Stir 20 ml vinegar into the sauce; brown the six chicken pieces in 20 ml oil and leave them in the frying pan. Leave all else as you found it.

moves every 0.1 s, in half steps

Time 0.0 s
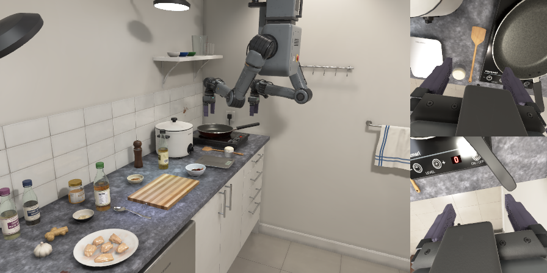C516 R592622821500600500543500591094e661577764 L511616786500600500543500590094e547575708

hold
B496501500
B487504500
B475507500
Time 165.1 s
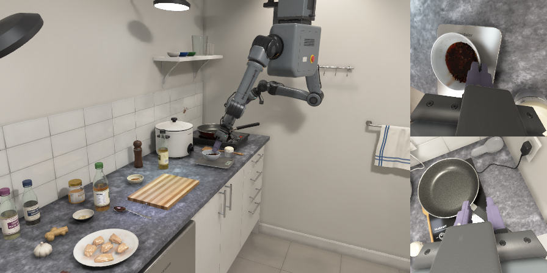C516 R573608837443571542558499581030e685582777 L519664733459588475539542582005e543580663

L486470472
L477480450
L471490438
L470496435
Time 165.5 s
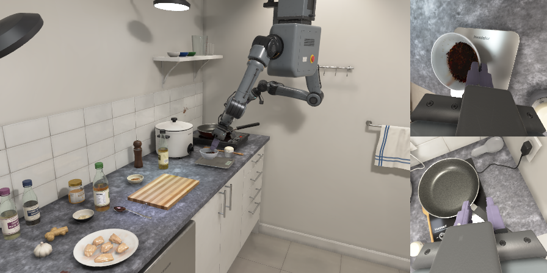C516 R573608837443571542558500581030e685582777 L515659725459588475539542582005e543577653

L470498435500500500500
L471498433
L471500433
L470500435
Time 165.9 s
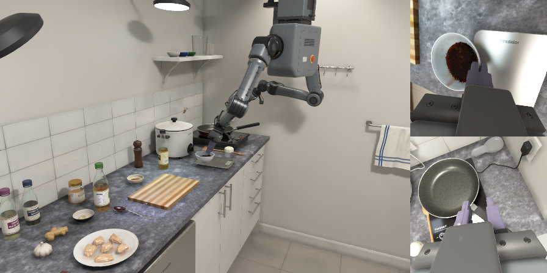C516 R573608837443571542558500581030e685582777 L508659709459588475539541582005e544573641

L468498434
L470498435
L471498433
L471500433
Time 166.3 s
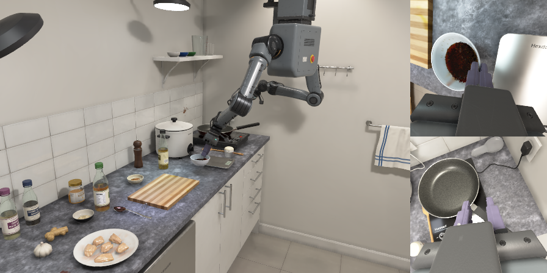C516 R573608837443571542558500581030e685582777 L502659696459588475539541582005e546569630

L473508441497500501500
L477520450e494484483
L486532472e488492498
L494540490
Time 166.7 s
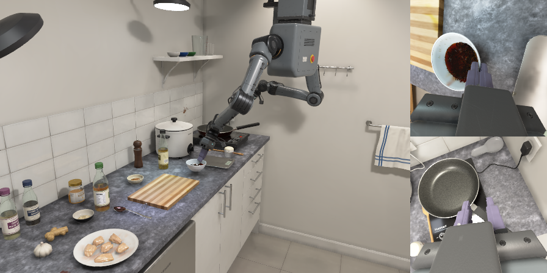C516 R573608837443571542558500581030e685582777 L497663683459588475539542582005e546566626

L500536500
L500526500
L501512498
L500502500
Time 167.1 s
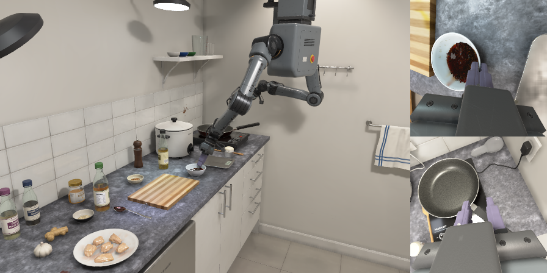C516 R573607837443571542558499581030e685582777 L497669683459588474539542582005e545567629

hold
hold
hold
L502500501
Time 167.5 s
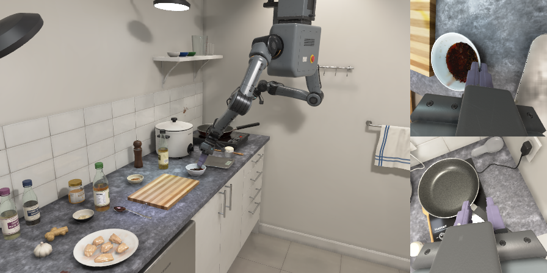C516 R573608837443571542558500581030e685582777 L497669683459588474539542582005e545567629

L502502501
hold
hold
hold
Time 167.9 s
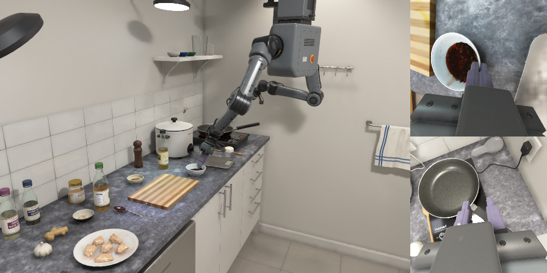C516 R573608837443571542558500581030e685582777 L497669683459587474539542582005e545567629

L500500500500500500500
hold
hold
hold
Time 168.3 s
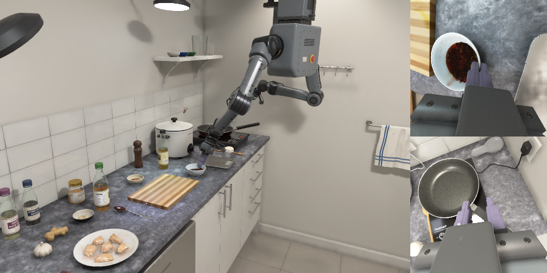C516 R573608837443571542558500581030e685582777 L497669683459587474539542582005e545567629

hold
hold
hold
hold
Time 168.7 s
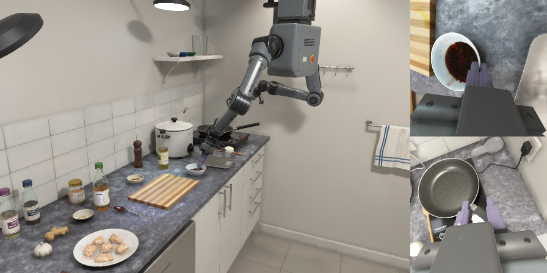C516 R573608837443571542558500581030e685582777 L497669683459587474539542582005e545567629

L500500500500500500531
hold
hold
hold
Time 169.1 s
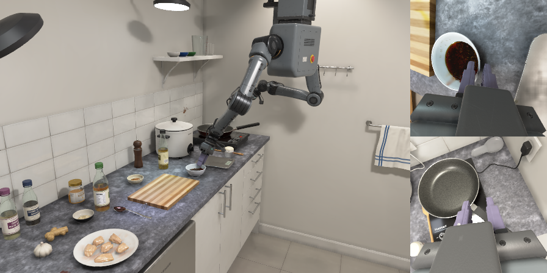C516 R573608837443571542558500581030e685582777 L497669683459588474539542582017e545567629

hold
hold
L500498500
L510482506502500501500
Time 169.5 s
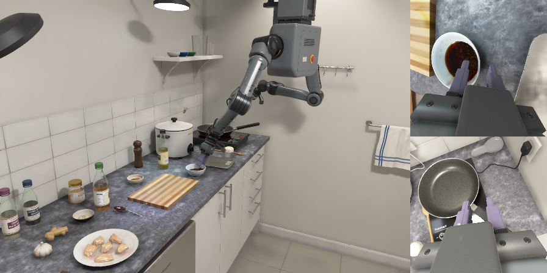C516 R573608837443571542558500581030e685582777 L497669683459587474539542582036e545567629

L519460515504500500500
L515446531511502504500
L504440550517504510500
L494442563524508514500
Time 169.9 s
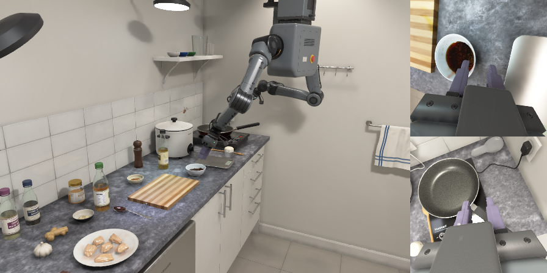C516 R573608837443571542558500581030e685582777 L500660689456588480539538584036e544564625

L487448568530508517500
L483452566530508517500
L485452567531508515500
L484450569532510516500
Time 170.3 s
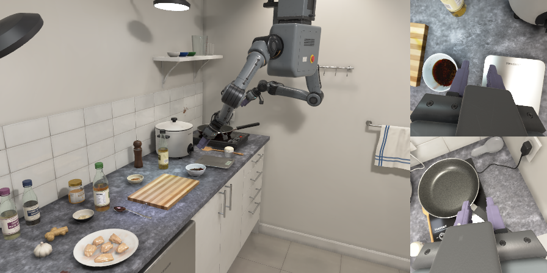C516 R573608837443571542558500581030e685582777 L497648704446584502540524588036e536558624

L485450567530510517500
L485450567530508517500
L485450567530508517500
L487454559528508516500
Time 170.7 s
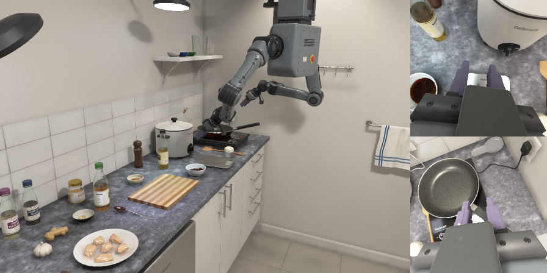C516 R573608837443571542558500581030e685582777 L494637719437574524544508589036e532557627

L489460551524508514500
L494478531514504508500
L497492510
hold
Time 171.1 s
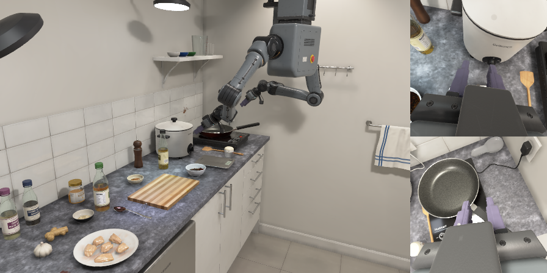C516 R573607837443571542558499581030e685582777 L492630728433564537547499588036e532559628

hold
L488508481501494503540
L470514460503488506540e500496496
L456520440503482511540e501496494
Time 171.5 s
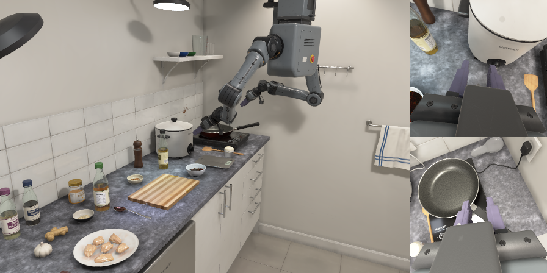C516 R573608837443571542558499581030e685582777 L489631723430562534543500590042e532558627

L446522428502476513540
L447526424505474512537
L443526422504474514500
L441526421502474513500
